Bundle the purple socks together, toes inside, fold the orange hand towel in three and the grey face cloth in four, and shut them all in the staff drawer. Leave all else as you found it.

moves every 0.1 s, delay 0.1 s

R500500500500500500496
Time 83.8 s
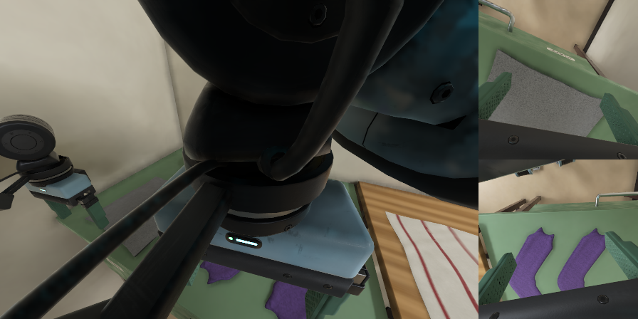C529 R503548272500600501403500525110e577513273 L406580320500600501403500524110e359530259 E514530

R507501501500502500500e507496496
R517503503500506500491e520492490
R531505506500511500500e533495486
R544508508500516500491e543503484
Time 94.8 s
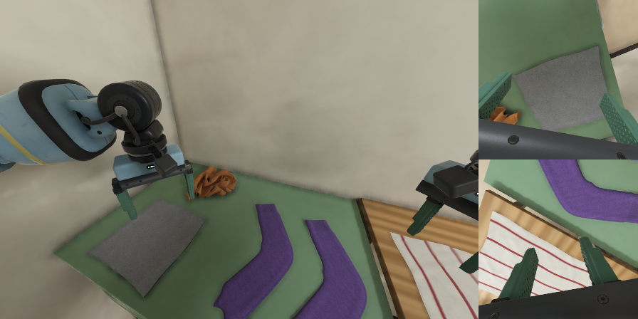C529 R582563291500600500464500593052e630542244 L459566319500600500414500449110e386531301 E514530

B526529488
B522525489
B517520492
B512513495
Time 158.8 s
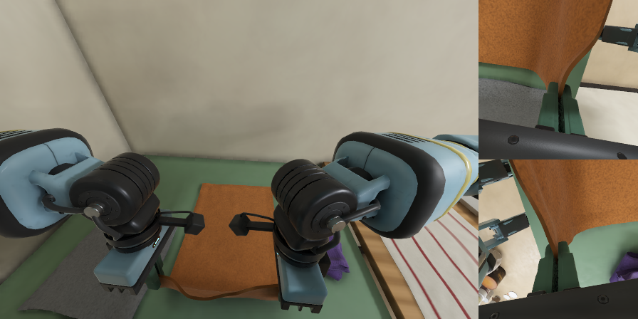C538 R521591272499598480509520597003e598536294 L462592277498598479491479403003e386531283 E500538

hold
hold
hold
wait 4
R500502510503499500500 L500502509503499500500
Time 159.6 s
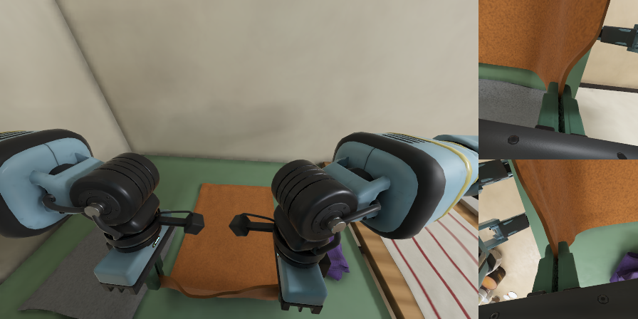C538 R521591272499598480509520597003e598536294 L462592277498598479491479403003e387531283 E500538

R501505522507499500500 L500504520507498500500
R502508534511498500500 L501507530512498499500
R502511542513498500500 L502510538514498499500e500500501
R502516544511498500500e502501499 L502515541511498499500e503504503
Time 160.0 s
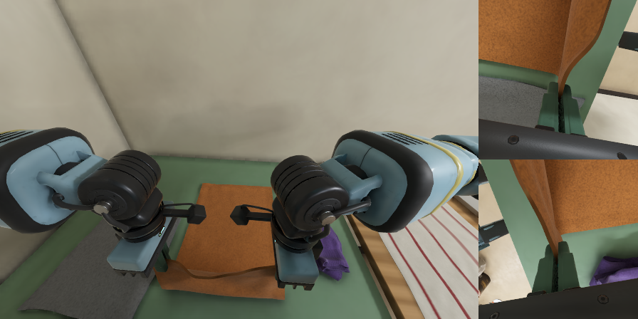C538 R522595285499600494507506600003e599536294 L462595289499600494494494400003e387531284 E500538

R502520541506499500500e502508500 L502519539506499499500e504509505
R502523538e501514501 L501523536
R502526534 L501526533502500500500
R502526528 L501526528
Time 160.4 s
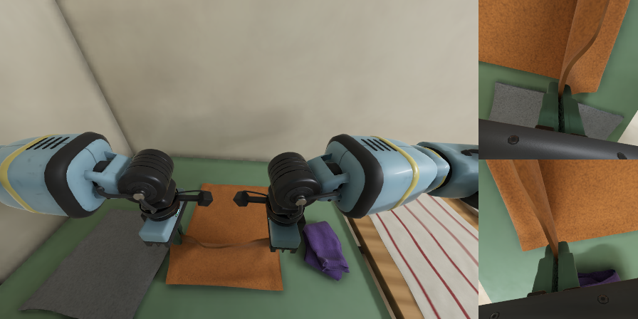C538 R523604302500600498506502600003e599541294 L463604305500600499494499400003e389536286 E500538

R501525523 L502525523
R501524518 L501524518
R500523514501500500540 L501523514501500500540
R500517510502500500540 L501517510501500500540
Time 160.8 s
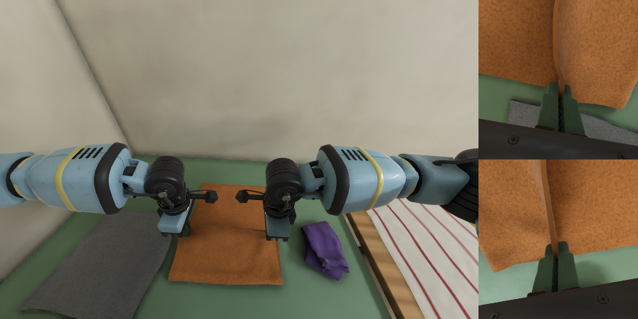C538 R523615310500600499506501600008e597548295 L463615314500600500494500400009e393542289 E500538

R500511505501500500537 L501511505500500500536
R500505502 L500505502
hold
hold
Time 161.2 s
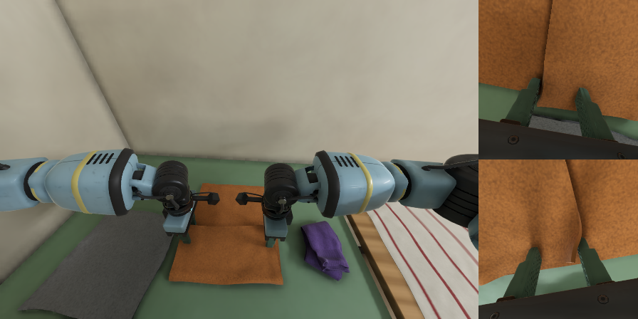C538 R523618311500600499506501600045e597549295 L463618315499600500494500400045e393544290 E500538

L500500500
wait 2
R500499501 L500500501
R500498506 L500498506
R500496512 L501495511
R501489518 L502489518e505492503
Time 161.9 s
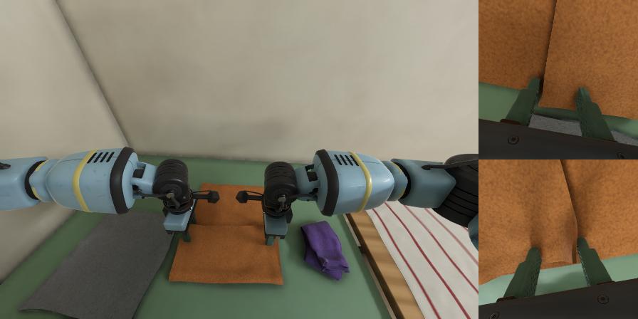C538 R524617314500600500506500600045e597549295 L463617317499600500494500400045e394544290 E500538

R501480522 L502481523e506487503
R501469519 L501469520
R501463516500500500503 L501463516500500500503
R501472524 L501473523
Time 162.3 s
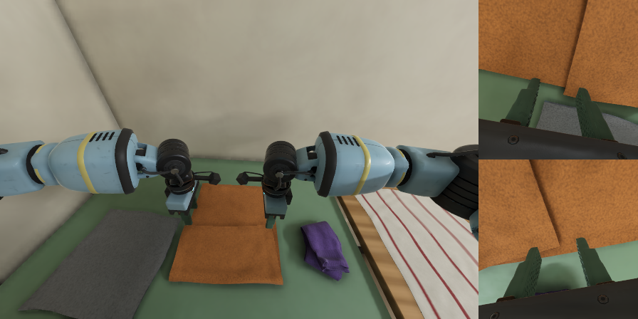C538 R524605322500600499506501600047e596543295 L464605326500600500494500400046e396538291 E500538

R501487536500500500504 L502487536500500500506
R502499545e483497506 L503499546
R503504550500500500504 L504504551500500500503
R503505550 L503506550
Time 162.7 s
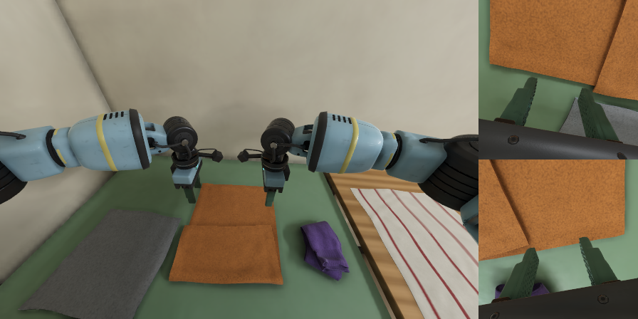C538 R525603340500600499506501600055e588542298 L465602344500600499494499400055e406539296 E500538

R502508546 L503508546
R501515535 L502516535
R501524521 L501523522
R501523510 L500523510
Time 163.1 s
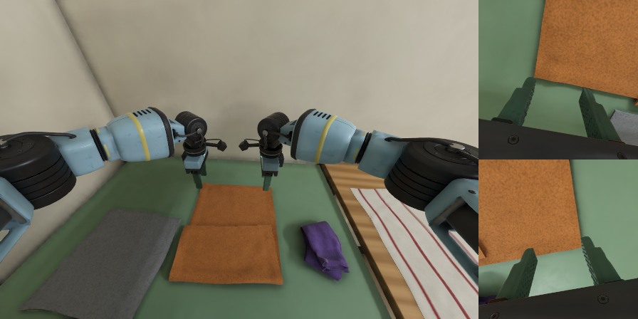C538 R526609355500600498506502600055e579547300 L466609359500600499494499400055e418544300 E500538

R500516503 L500517502501500499500
R500509500 L500509500
hold
hold
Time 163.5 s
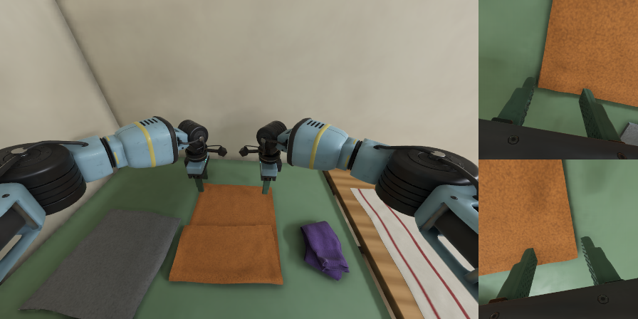C538 R526613356500600499506501600055e578549301 L466613360501600499494500400055e418547300 E500538

R500500500
hold
R504500500 L501500500
R507501501 L502501501
R509507502 L503507501
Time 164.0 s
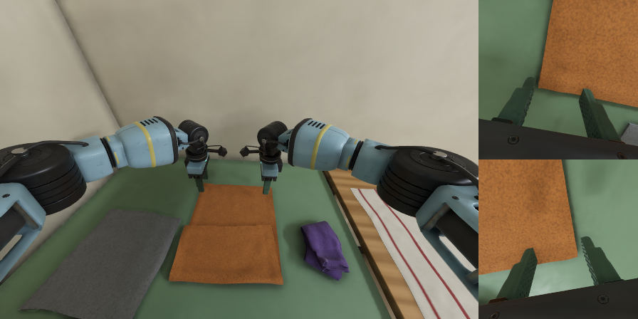C538 R528614356500600499506501600055e579549300 L466613360501600500494500400055e419547300 E500538

R508514501 L503514500
R505517501 L502518500
R502515501 L501516501
R501511500 L500511500
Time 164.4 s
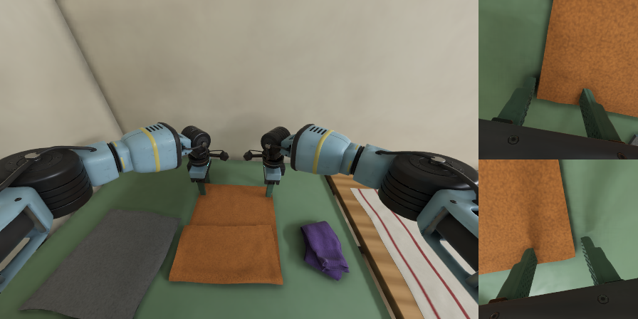C538 R530620357500600499506501600055e580552300 L467620360501600499494499400055e420550301 E500538

R500506499500500500489 L500506500500500500490
R500505497 L500505498
R500504496501500500488 L500504495500500500490
R500504495 L499504495501500500490
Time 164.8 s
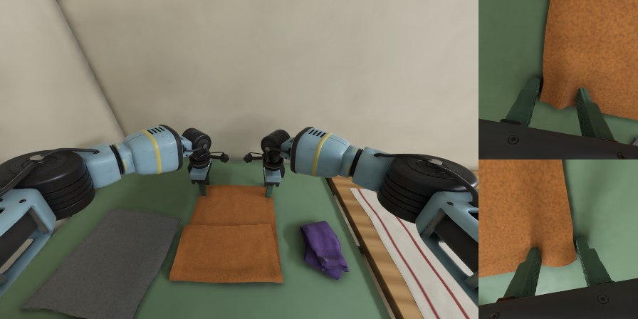C538 R530620356500600499506501600034e581553300 L467620359501600499494499400044e420551301 E500538

R501504495500500500490 L499504495501500501490
R501504494500500500490 L499504495501500501490
R501504495500500499490 L499503494500500500490
R500503495500500499490 L499503495500500500490
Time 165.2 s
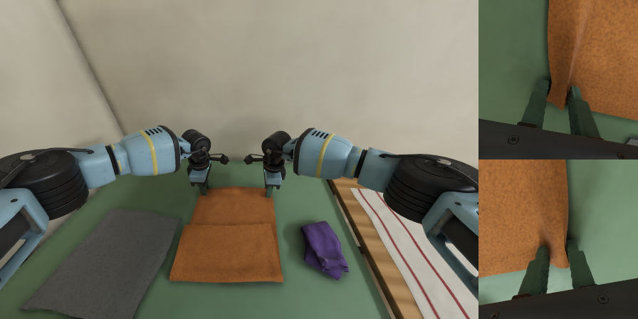C538 R530620353500600499506501600014e583552300 L467620357500600500494500400023e417550300 E500538

R500503495500500500493 L499503495500500500490
R500503494500500500493 L499503494500500500492
R500504494 L499503494500500500493
L499504496
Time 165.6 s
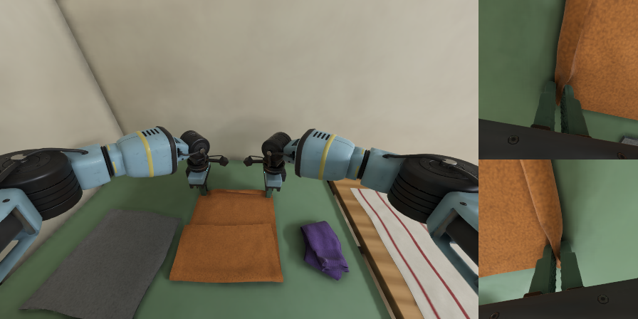C538 R530620351500600500506500600007e584552299 L467620354500600500495500400008e415549300 E500538

R500503498
hold
hold
R500495495 L499495494
R500486489 L499485488
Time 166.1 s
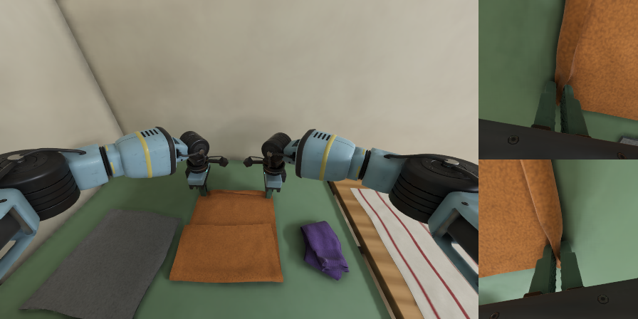C538 R530620351500600500506500600008e585552299 L467619354500600500495500400008e414549299 E500538

R499474483 L499472483
R499465478 L498464477
R499464475 L498463472
R499467472 L498465470
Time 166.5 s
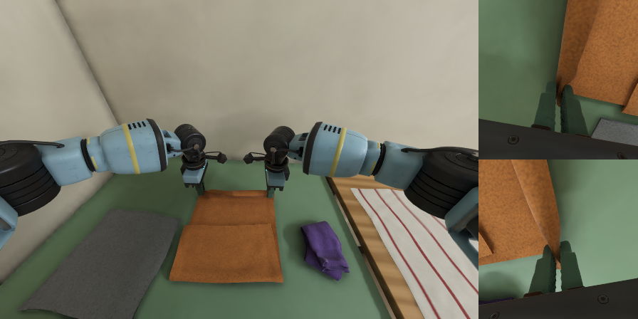C538 R529608343500600500506500600008e592545297 L466607345500600500495500400008e406541296 E500538

R499470470 L498468469
R499471469 L498469467
R499477468 L497476466
R499484468 L497483465
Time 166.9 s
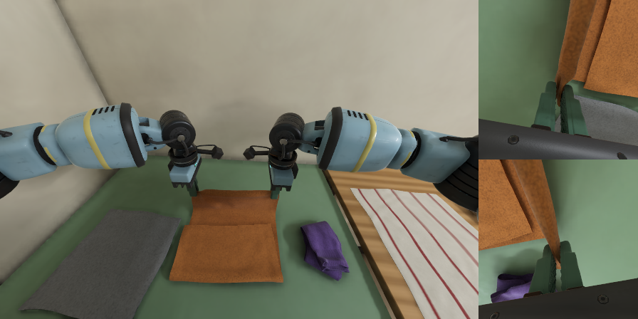C538 R528595330500600500506500600008e598538294 L466593332501600501495501400008e398535292 E500538

R498494468 L497494465e487492491
R498503468e508497496 L498503465
R498513467 L498514464
R498519467 L498521464
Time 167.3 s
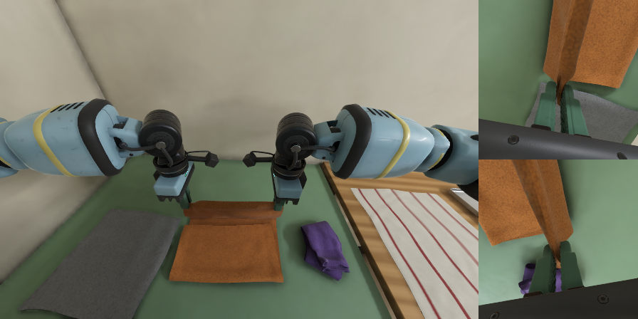C538 R527594316500600500506500600008e601537292 L465592316500600501495501400008e392533288 E500538

R499525468 L498526466
R499526470 L498527469
R499526474 L498527473
R499524479 L498526477499500500500
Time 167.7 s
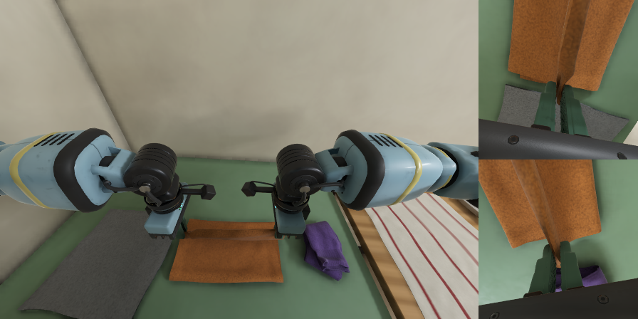C538 R527604302500600500506500600008e603543292 L464603302500600500495500400008e389539286 E500538

R499523483 L499525481e499510500
R499523486499500500528 L499523485499501500528
R500518490 L500518489
R500511494 L500512493500500500500
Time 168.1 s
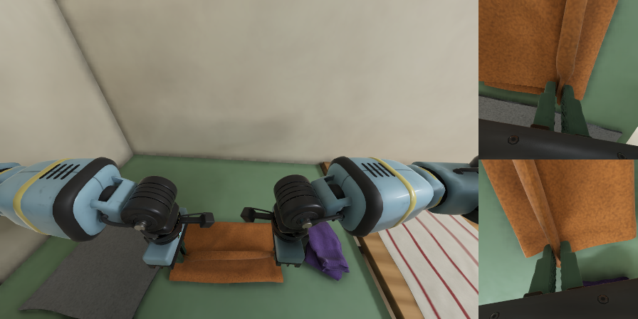C538 R526614295500600499506501600017e602549292 L463614295500600499494499400023e388543286 E500538

R500505497 L500505497
hold
L500500500
hold
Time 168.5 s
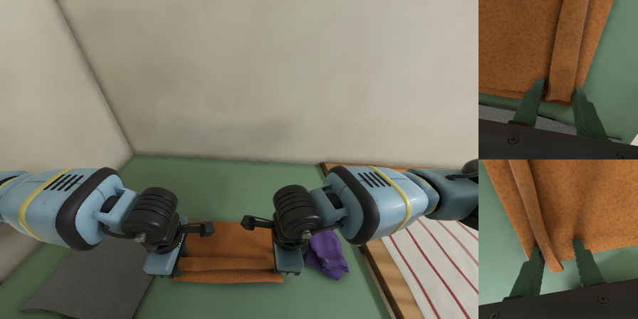C538 R526616294500600499506501600036e602549292 L463616293500600500494500400036e388544286 E500538

hold
hold
hold
hold
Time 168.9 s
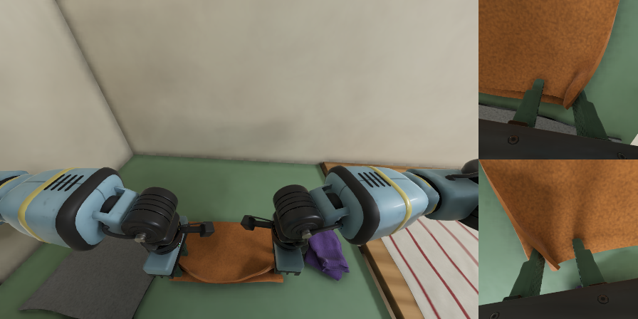C538 R526616294500600499506501600036e602549292 L463616293500600500494500400036e388544286 E500538

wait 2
R500500499 L500500499
R499499495 L499499495
R499497489e498495501 L499497489
R499492480 L499492481
R499486475 L498486476
